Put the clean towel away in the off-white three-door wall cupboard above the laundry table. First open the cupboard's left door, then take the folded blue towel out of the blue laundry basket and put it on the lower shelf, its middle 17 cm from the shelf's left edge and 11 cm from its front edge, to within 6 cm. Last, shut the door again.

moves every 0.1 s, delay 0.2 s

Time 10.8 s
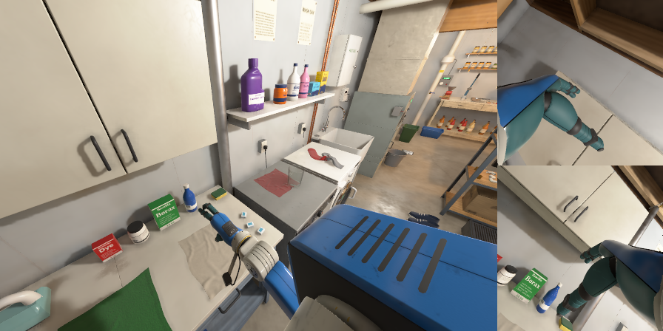C532 R465617345443561555457421544096t515488623i521606624m504606625e558633254 L353461239483500598596524517096t515512623i521394624m504394625e367550198 E457532

hold
hold
hold
hold
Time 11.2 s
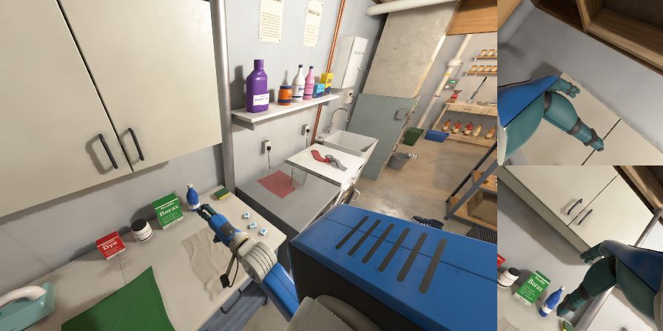C531 R466617345444562556456421543096t515488623i521606624m504606625e563633257 L351463238483500598596522517096t515512623i521394624m504394625e373551201 E458532

hold
hold
hold
hold
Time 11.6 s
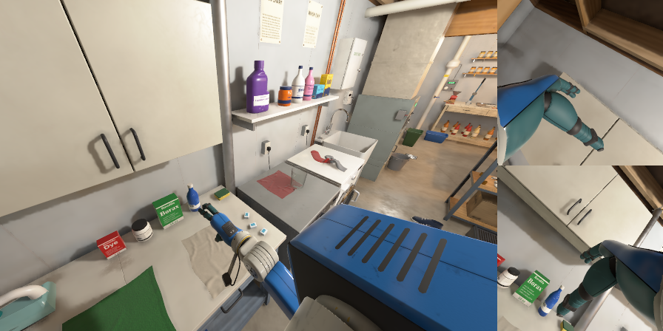C531 R467617346444562555456421544096t515488623i521606624m504606625e563633257 L353462239483500598596522517096t515512623i521394624m504394625e372551202 E458532

R499498497 L499499496 B500500500 E503499
E519495
L503498500 E546489
E580480
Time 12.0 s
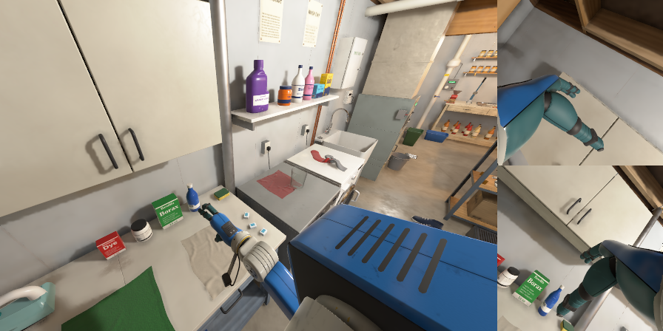C531 R467617346444562556456421544096t515488623i521606624m504606625e563633257 L353463239483500599596522517096t515512623i521394624m504394625e373551202 E458531

E612473
E636467
E650463
E653462
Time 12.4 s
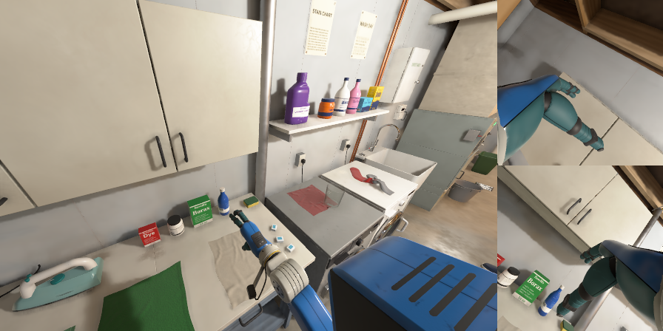C527 R508619349466562571474421556096t515488623i521606624m504606625e569635233 L365464287517500599596522484096t515512623i521394624m504394625e371552245 E477527

E645464
E626469
E597477
E561485
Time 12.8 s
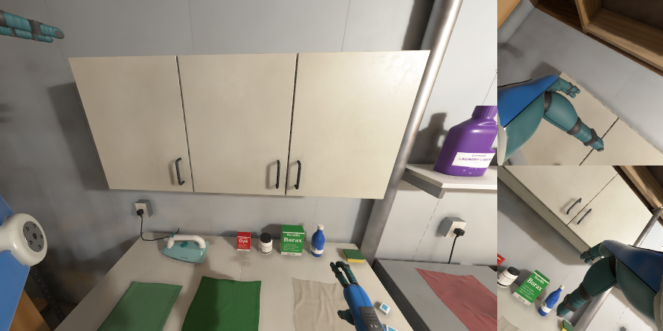C518 R578622320515562577512421561096t515488623i521606624m504606625e560638190 L426468354572500570568522430096t515512623i521394624m504394625e407556317 E513518

hold
hold
hold
hold
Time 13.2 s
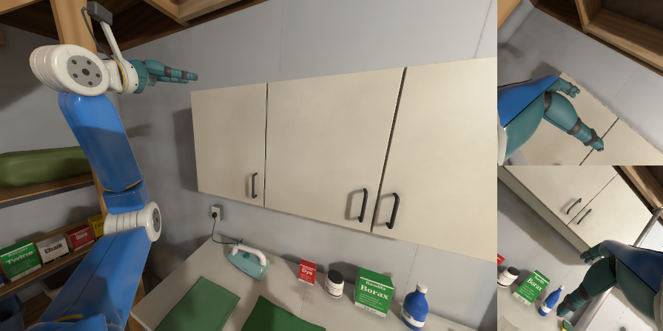C514 R600624296534562571527421555096t515488623i521606624m504606625e548640176 L462469369587500548547522415096t515512623i521394624m504394625e433557338 E529514

hold
hold
L499502502500499500500t500497501i500503501m500504500
L497506508499498500500t500489501i500512501m500512500
L495513518497496501500t500488501m500512500
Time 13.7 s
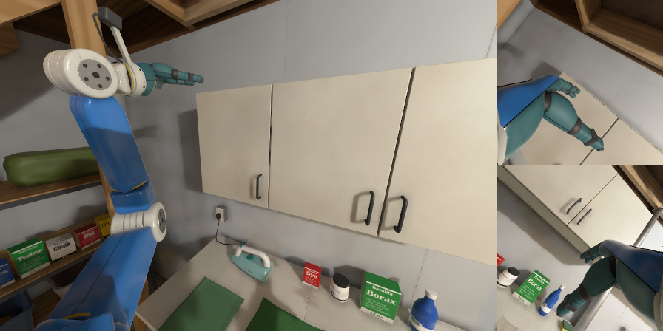C514 R601624295535562570528421555096t515488623i521606624m504606625e547640175 L464470369588500547546522414096t515512623i521394624m504394625e435558339 E529514

L494519527496494501500t500488500i500511500m500512500
L493528535495493501500t500489500i500511500m500512500
L494534539494491501500t500488500i500512500m500512500
L497540539494490501500t500487500i500511500m500512500
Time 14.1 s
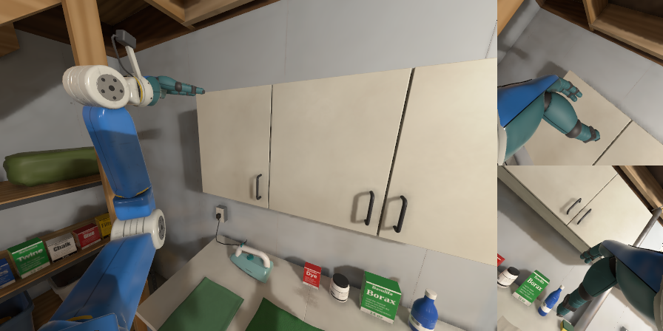C514 R601624295535562570528421555096t515488623i521606624m504606625e547640175 L462476379585503553551519416074t515498624i521409626m504409625e434562339 E529514

L503543536494490501500t500489500i500511500m500512500
L510547531493490502500t500491500i500505500m500505500
L516547524493490502500t500498500i500506500m500505500
L522549516494490501500t500497500
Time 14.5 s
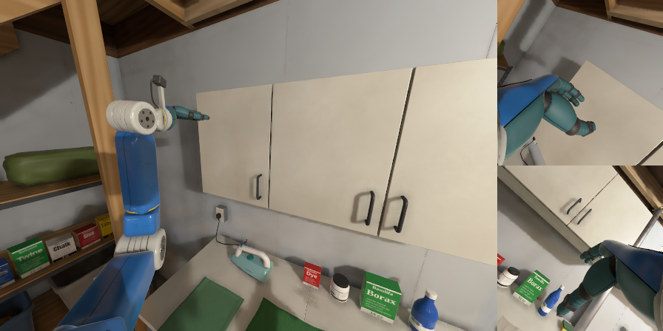C514 R601624295535562570528421555096t515488623i521606624m504606625e547640175 L461494396577509563562513423044t515483625i521424626m504424625e434575337 E529514

L528551509494490501500
L532550502494490501500t500489498i500508498m500504499e509531491
L535550496494491502500t500499500i500500499m500501500e510528491
L536548490494492501500i500498500e512527491
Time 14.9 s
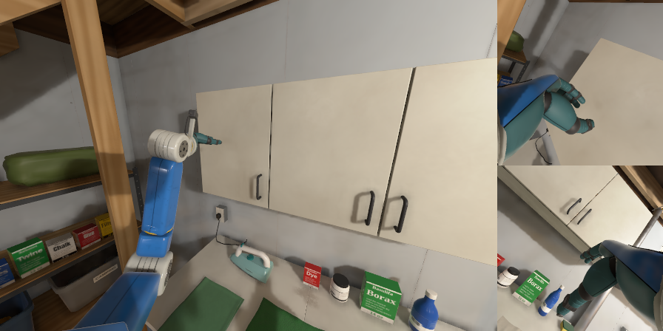C514 R601624295535562570528421555096t515488623i521606624m504606625e547640175 L470516403567517572572507431037t515479625i521428626m504427625e437588335 E529514

L537548486494492501500e516525491
L538546482494492501500m500499500e517523490
L538544480495493501500e518521490
L536540485495494501500e518518492
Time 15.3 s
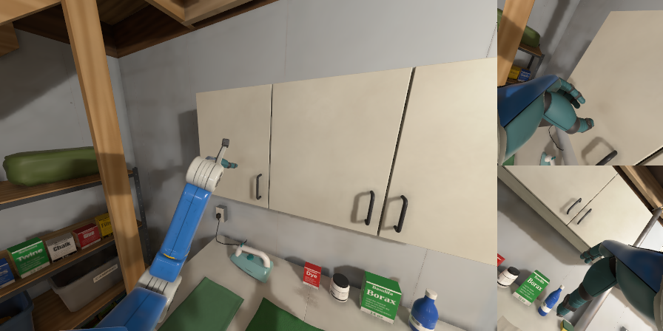C514 R601624295535562570528421555096t515488623i521606624m504606625e547640175 L484537400557524578580503440035t515478625i521428625m504428625e442600331 E529514

L534535494496495501500e518513494
L530528507497496501500
L527523517
L522516524
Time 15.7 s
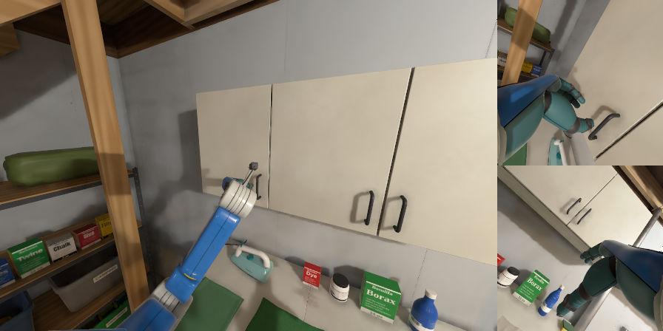C514 R601624295535562570528421555096t515488623i521606624m504606625e547640175 L499555397549530582586500448036t515479625i521428625m504428625e451608327 E529514

L518511526500500500500
L513507522e508495504
L509505515e504495503
L505502509
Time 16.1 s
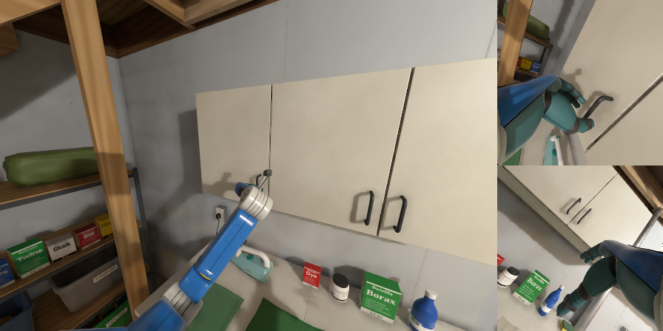C514 R601624295535562570528421555096t515488623i521606624m504606625e547640175 L507561406549531582586500449036t515479625i521428625m504428625e455608327 E529514

L503500505
hold
hold
hold
